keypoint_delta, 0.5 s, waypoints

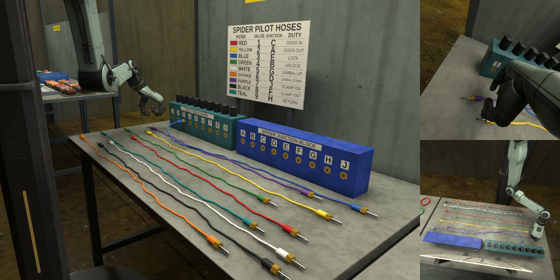R -282 341 1519, -11 99 12, 94 7 33, 11, tips 22 35 129, 23 78 130, 8 53 89, -13 48 80. Base. Camera 415, 0 29 96, 100 0 0

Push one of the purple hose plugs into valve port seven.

R494528504499500491504499501t500500500i500500500m500500500r500501499 B500500500
